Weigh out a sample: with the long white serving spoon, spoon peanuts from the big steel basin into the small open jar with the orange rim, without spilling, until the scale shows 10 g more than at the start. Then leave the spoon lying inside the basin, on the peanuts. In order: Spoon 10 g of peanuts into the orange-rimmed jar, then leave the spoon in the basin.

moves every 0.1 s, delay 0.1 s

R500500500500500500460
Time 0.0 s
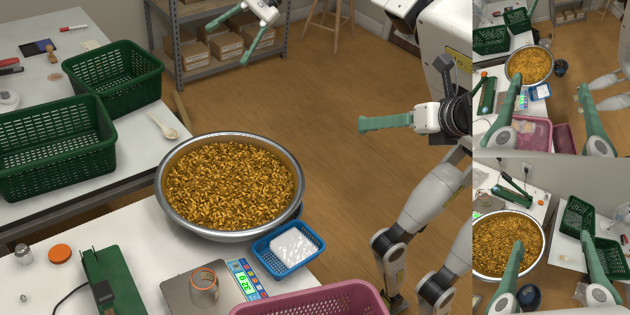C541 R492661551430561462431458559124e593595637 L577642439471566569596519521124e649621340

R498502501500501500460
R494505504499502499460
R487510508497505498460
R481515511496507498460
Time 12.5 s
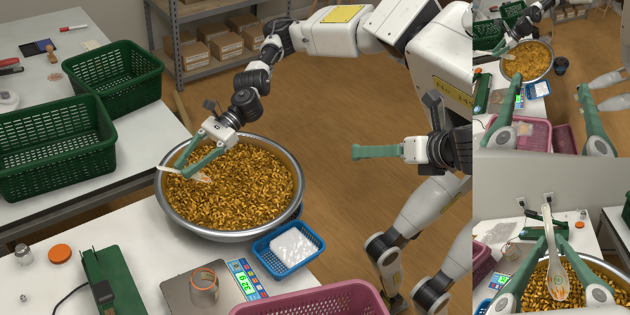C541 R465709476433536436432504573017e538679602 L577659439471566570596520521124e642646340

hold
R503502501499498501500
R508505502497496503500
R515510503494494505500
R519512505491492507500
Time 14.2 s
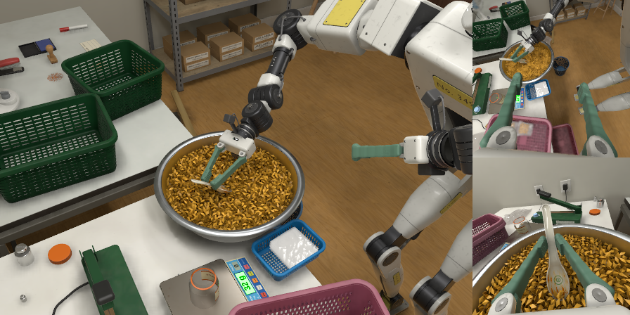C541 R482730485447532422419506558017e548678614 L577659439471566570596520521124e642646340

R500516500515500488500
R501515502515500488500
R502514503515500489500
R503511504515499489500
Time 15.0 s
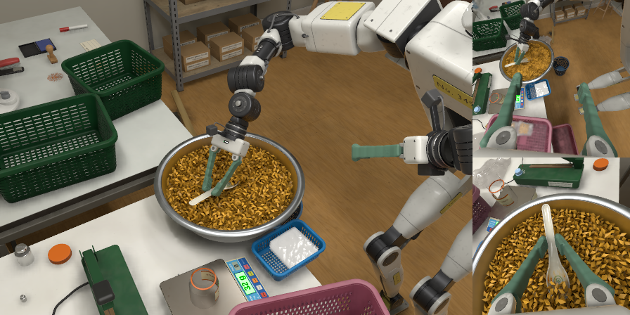C541 R484739487464574443421508561017e536674602 L577659439471566570596520521124e642646340

R494479488499502501500
R490476481495502504500
R486474476492503507500
R484473474490504509500
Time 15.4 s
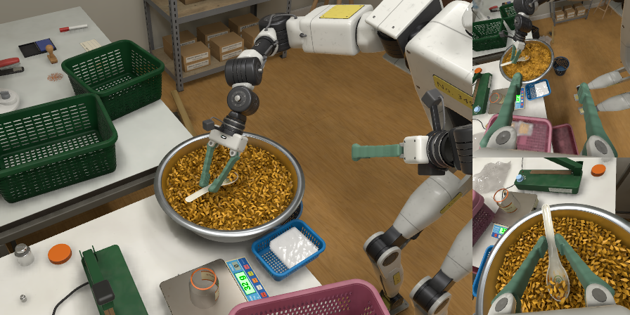C541 R482732483463574444422508562017e533673598 L577659439471566570596520521124e642646340

R486473473489504510500
R486472474489503510500e499506495
R486473474489503510500
R487474475489504510500
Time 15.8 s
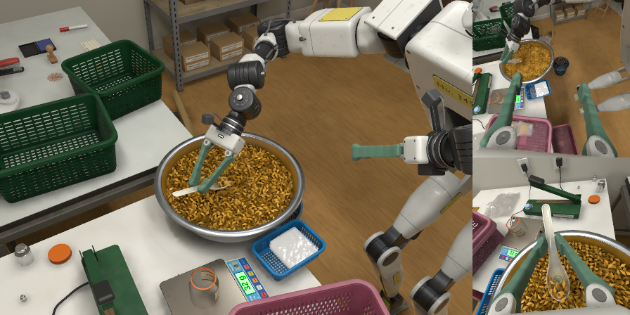C541 R475719471450558436425507565017e532676595 L577659439471566570596520521124e642646340

R489476477490504509500
R491478480491503509500
R494484485493502507500
R497490491495501505500
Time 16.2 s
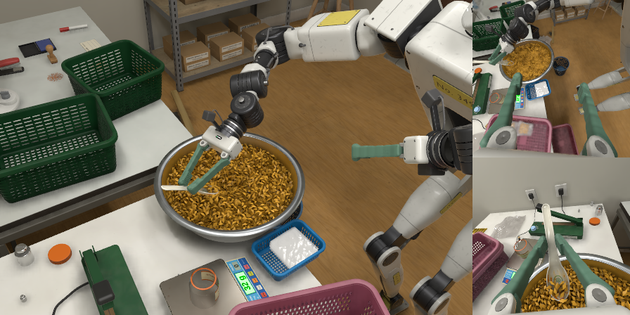C541 R470709462441543432427507568017e532681590 L577659439471566570596520521124e642646340

R498495496
hold
hold
hold
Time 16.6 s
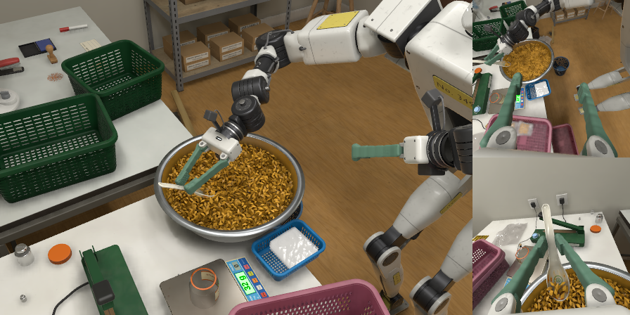C541 R468705458437535431428506569017e532683589 L577659439471566570596520521124e642646340

hold
hold
R500500500501502501500
R500500500502504503500
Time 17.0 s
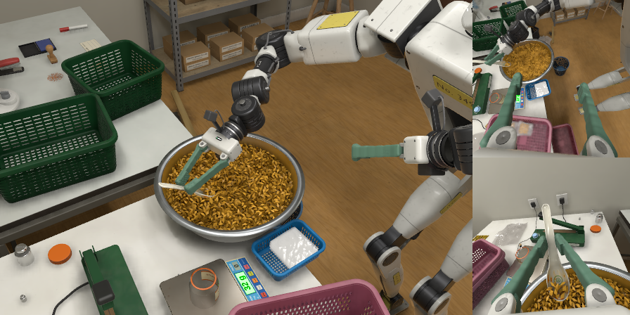C541 R468705458437535431428506569017e532683589 L577659439471566570596520521124e642646340

R500499500504505505500
R500499500505506506500
R500499500505507506500
R499500500504507506500
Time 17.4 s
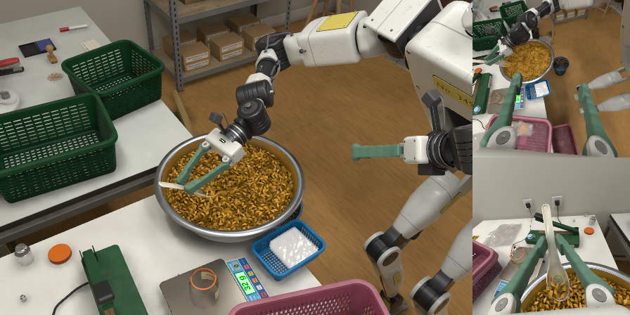C541 R468705458432535436431499573017e532685586 L577659439471566570596520521124e642646340

R500500500503506505500
R500500501502504503500
R500499501
R500499500500500501500
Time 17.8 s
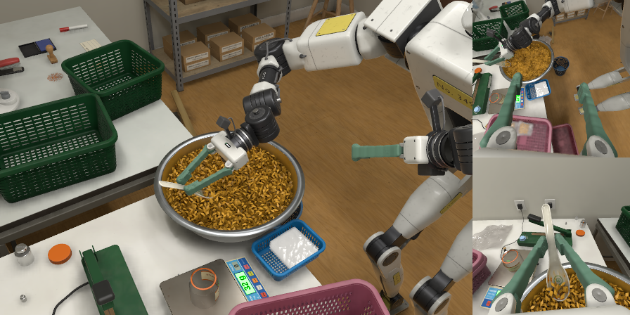C541 R468705459423532445439490579017e531687583 L577659439471566570596520521124e642646340

hold
R500500500
hold
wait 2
R499499499499501502500
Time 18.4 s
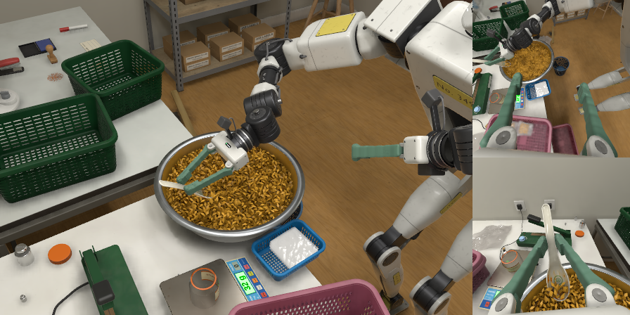C541 R468705459423532445439489579017e531688583 L577659439471566570596520521124e642646340

R499498500499502504500
R499498500498502505500
R499498501498502505500
R499499501499502504500
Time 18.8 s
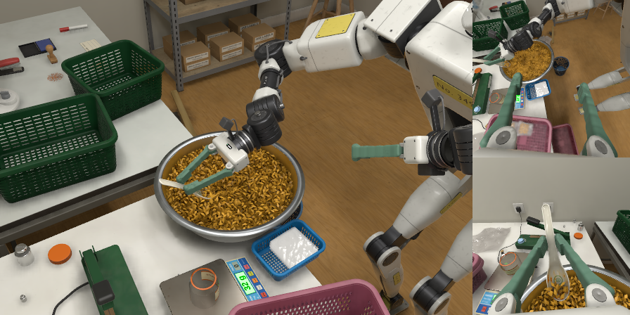C541 R468704459421529446441488580017e532689582 L577659439471566570596520521124e642646340

hold
R500499500
hold
hold
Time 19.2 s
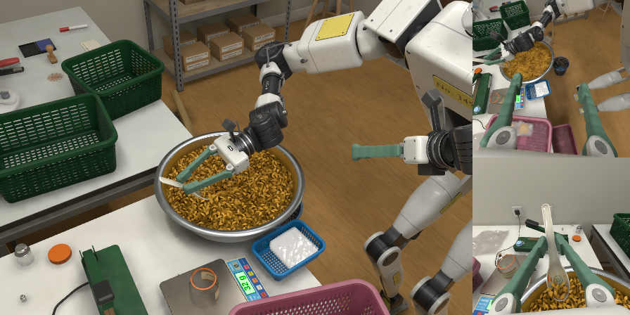C541 R468704459419524447443487581017e532690581 L577659439471566570596520521124e642646340

hold
R500500500501502501500
R500500500503504502500
R499500499505506503500
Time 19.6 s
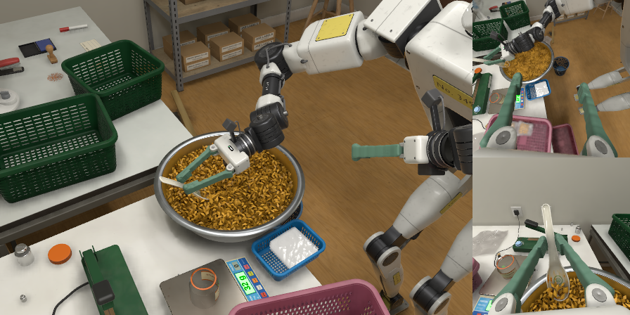C541 R468704459418524449445485582017e532690581 L577659439471566570596520521124e642646340

R499501499506507504500
R499502499506508505500
R498501500506508505500
R499500500505507504500e489490472
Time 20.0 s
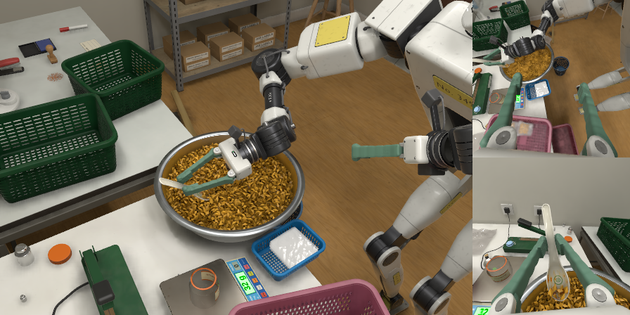C541 R467704458412523459454475585017e529691572 L577659439471566570596520521124e642646340

R499500501503505503500
Re492489487
R500500501
hold
